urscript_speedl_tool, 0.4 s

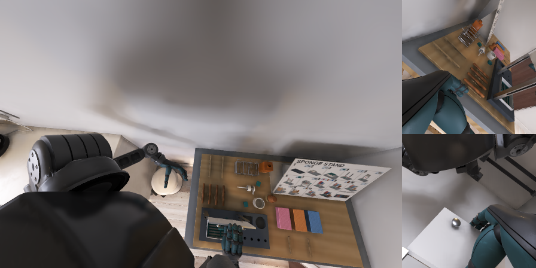R 110 624 -119, 8 -2 100, -2 -100 -2, 96, tips 15 -12 123, 20 105 124, 4 104 125, -13 104 122. L -134 770 43, 18 35 -92, -85 -41 -33, 96, tips 15 12 123, 21 -106 124, 4 -106 125, -13 -107 122. Base. Camera 886, 0 92 39, 100 0 0

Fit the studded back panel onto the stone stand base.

speedl(in_tool([0.000, -0.016, 0.000, 0.00, 0.00, 0.00]), a=5) # right
rq_move(24) # right
set_thumb([0.000, 0.000, 0.000]) # right
set_index([0.000, 0.000, 0.000]) # right
set_middle([0.000, 0.000, 0.000]) # right
set_ring([0.000, 0.000, 0.000]) # right
speedl(in_tool([0.000, 0.000, 0.000, 0.00, 0.00, 0.00]), a=5) # left
rq_move(0) # left
set_thumb([0.000, 0.000, 0.000]) # left
set_index([0.000, 0.000, 0.000]) # left
set_middle([0.000, 0.000, 0.000]) # left
set_ring([0.000, 0.000, 0.000]) # left
set_base([0.000, 0.000, 0.000])
